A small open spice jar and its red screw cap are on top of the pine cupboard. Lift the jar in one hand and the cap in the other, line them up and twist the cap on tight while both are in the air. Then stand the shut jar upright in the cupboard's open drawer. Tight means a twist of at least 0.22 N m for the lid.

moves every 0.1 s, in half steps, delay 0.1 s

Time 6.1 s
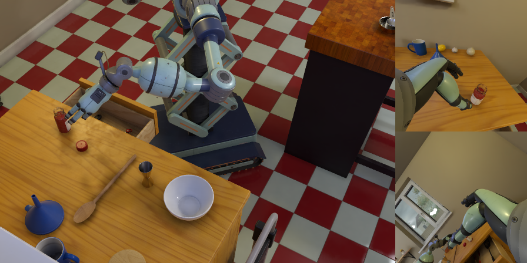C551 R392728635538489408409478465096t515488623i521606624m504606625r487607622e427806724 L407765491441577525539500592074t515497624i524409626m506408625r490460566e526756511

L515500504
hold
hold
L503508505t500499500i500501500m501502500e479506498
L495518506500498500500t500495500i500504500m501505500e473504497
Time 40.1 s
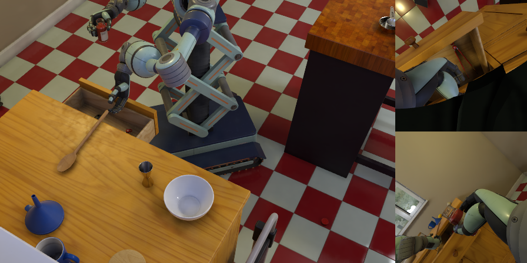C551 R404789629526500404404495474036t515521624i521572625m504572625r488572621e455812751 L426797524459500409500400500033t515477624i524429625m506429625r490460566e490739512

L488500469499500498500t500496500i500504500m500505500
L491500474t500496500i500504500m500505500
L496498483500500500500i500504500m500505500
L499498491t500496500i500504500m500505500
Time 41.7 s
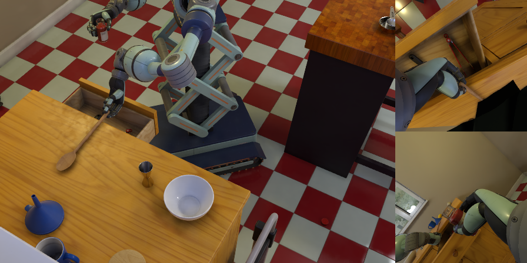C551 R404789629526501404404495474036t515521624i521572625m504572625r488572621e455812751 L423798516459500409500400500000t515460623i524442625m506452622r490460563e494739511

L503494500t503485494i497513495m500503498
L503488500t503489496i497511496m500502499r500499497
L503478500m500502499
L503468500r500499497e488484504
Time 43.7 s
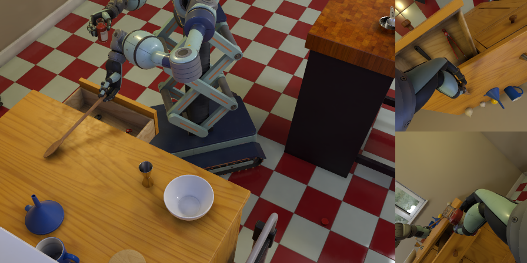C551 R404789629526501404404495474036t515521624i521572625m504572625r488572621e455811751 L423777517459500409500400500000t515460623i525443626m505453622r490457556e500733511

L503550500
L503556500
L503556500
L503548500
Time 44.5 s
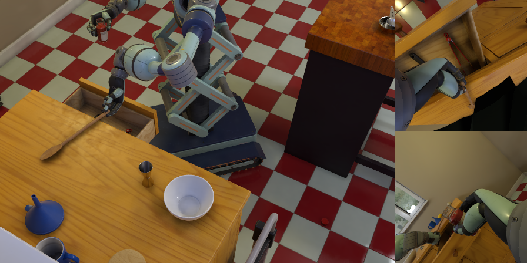C551 R404789629526501404404495474036t515521624i521572625m504572625r488572621e455811751 L423796516459500409500400500000t516460623i524442626m505454622r490457556e494739511

L503500500
hold
hold
L496498505
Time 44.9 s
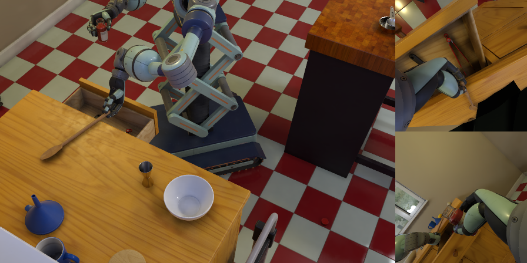C551 R404789629526500404404495474036t515521624i521572625m504572625r488572621e455811751 L423797516459500409500400500000t516460623i524442626m505454622r490457556e494739511

L490498510
L480500517500502500500e450490513
L470500524
L465498527499504498500
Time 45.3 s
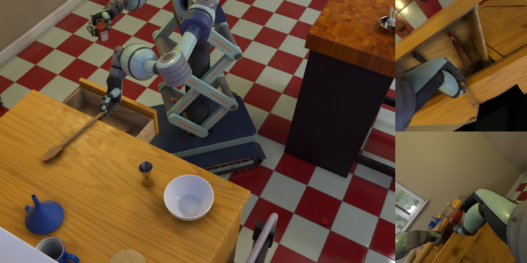C551 R404789629526500404404495474036t515521624i521572625m504572625r488572621e455811751 L419797519458500409500400500000t516460623i524442626m505454622r490457556e490738512

L464500526499504498500t503488496m500502499
L467498523500504500500
L474498519
L482498513500504500500
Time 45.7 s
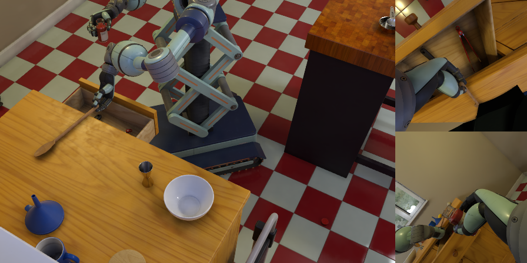C551 R404790629526501404404495474036t515521624i521572625m504572625r488572621e455810751 L411797524456500410500400500000t516460623i524442626m505454622r490457556e480737516

L490498507
Rt501523494i500489497m500493499r500497500
L501498502
hold
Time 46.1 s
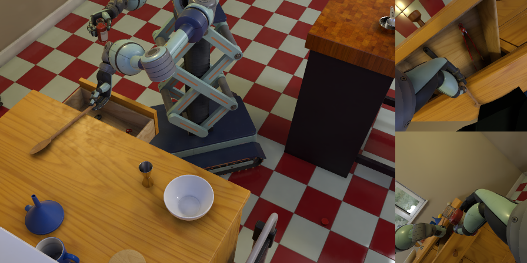C551 R404789629526501404404495474036t515521624i521572625m504572626r487572622e455810751 L409797526455500411500400500000t516460623i524442626m505454622r490457556e478737517

hold
Lt499506500i500496500m501492504
Lt499509499i500495500m501494501
Lt500508499i500495500m501495500
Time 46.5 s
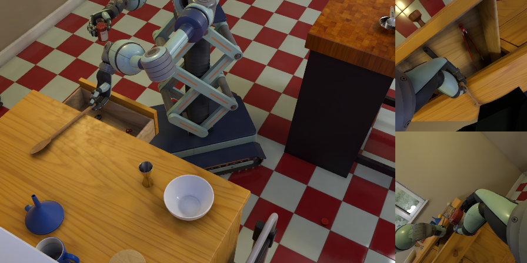C551 R404789629526500404404495474036t515521624i521572625m504572626r487572622e455810751 L409797526455500411500400500001t516462623i524441626m506452623r490457556e477737517

Lt499511500i500495500m501495500
Lt499504501i501496500m500493502
Li500498500m499492502
Li498499500m499493502
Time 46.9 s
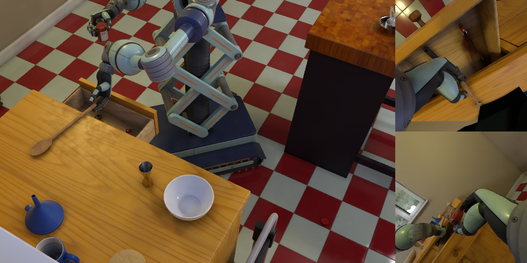C551 R404789629526501404404495474036t515521624i521572625m504572626r487572622e455810751 L409797526455500411500400500018t515472623i525435626m506444624r490457556e477737517

Lt500500501i497500500m498493501
Lm499494501
Rr501496499 Lm499495500
Li499500500
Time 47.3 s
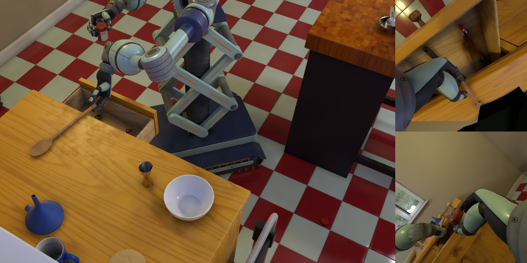C551 R404789629526501404404495474036t515521624i521572625m504572626r487572622e455810751 L409797526455500411500400500022t515472624i522434626m505436626r490457556e477737517

hold
hold
L503498498500502500500
L505500497500506500500
L505500494501512502500
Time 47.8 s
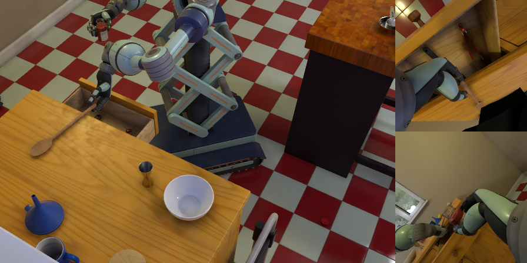C551 R404789629526500404404495474036t515521624i521572625m504572626r488572622e455810751 L409797525454500411500400500023t515472625i521434626m504434625r490457556e478737517

L505500489501518502500
L505500489500518500500
L503500490500516500500
L503500493500512500500
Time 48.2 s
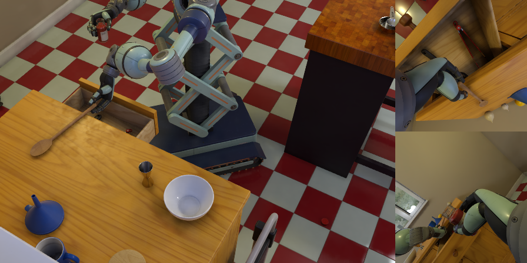C551 R404789629526501404404495474036t515521624i521572625m504572626r488572622e455810751 L409798524444500417500400500023t515472625i521434626m504434625r490457556e485738514

hold
L504498499500502500500
hold
hold
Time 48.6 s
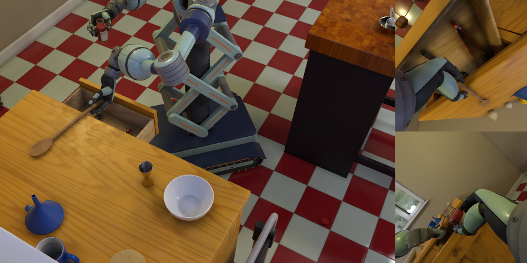C551 R404789629526501404404495474036t515521624i521572625m504572626r488572622e455810751 L409798523440500420500400500023t515472625i521434626m504434625r490457556e488738513

hold
Lt502481497i500506500m499507500
Lt503479496
Lt503480496i500506500m500508500
Lt503479493i500506500
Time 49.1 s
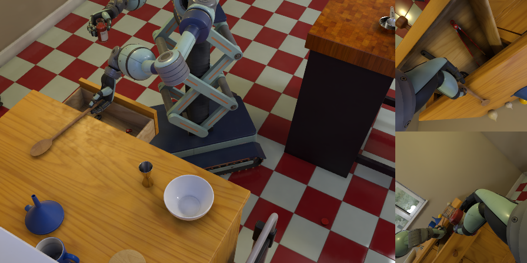C551 R404789629526501404404495474036t515521624i521572625m504572626r488572622e455810751 L409798523440500420500400500008t516461624i521438626m504439625r490457556e488738513

Lt503476490
Lt504473486i500508499m500504499
Lt503472484i499512497m500506498
Lt503473483m501508497
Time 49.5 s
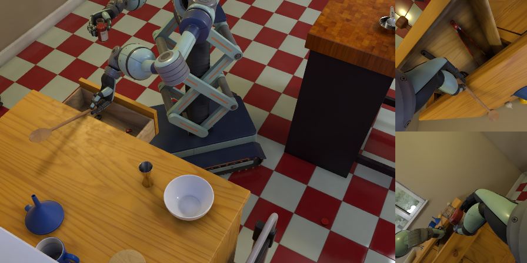C551 R404789629526500404404495474036t515521624i521572625m504572626r488572622e455810751 L409797523440500420500400500000t517453622i522434628m504441626r490457556e488738513

L502502499500500500500t503473482m501508497
Lt504474482
L504502499
hold
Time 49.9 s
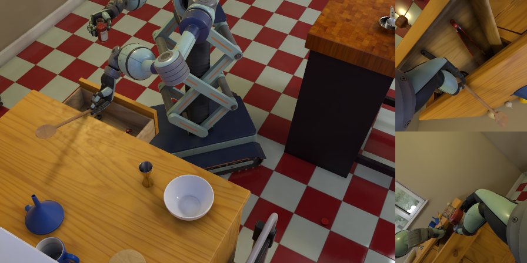C551 R404789629526500404404495474036t515521624i521572625m504572626r488572622e455810751 L409797523440500420501400500000t518448619i523433628m504443626r490457556e488738513

hold
L503498500
Rt502523494m500492497r500496499 L503492500
L503484500e488488504
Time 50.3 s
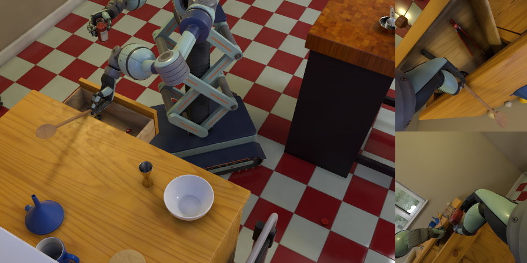C551 R404789629526500404404495474036t515521624i521572625m504572626r488572622e455810751 L409797523440500420501400500000t519447619i523433628m504443626r490457556e489738513

L502474499
L503472500
L503474500
L503482500t494510505m501499500
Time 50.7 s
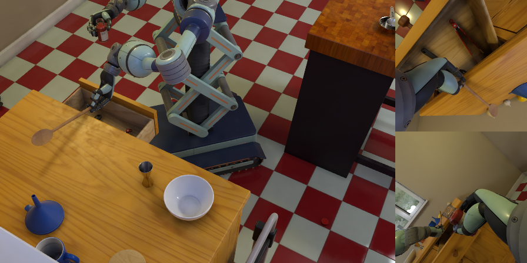C551 R404789629526500404404495474036t516521624i521572625m504572625r488571622e455811751 L409793523440500420500400500000t520444617i523431629m504444625r490457556e490736513

L503488500t493512505m501498499
Lt492514505
Lt493512503m502496500
Lt496505502m502493503
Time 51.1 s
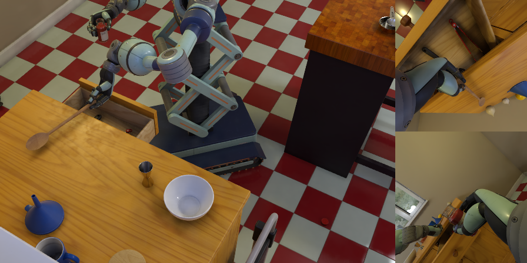C551 R404789629526500404404495474036t516521624i521572625m504572625r488571622e455811751 L409790523440500420500400500000t515455622i523436628m504445623r490457556e491735512

Lt501495499i498509498m502491505
Lt504490497m501490505
Rt500523494 Lt504490497i498508498m499489505
Lt503492497m497489505
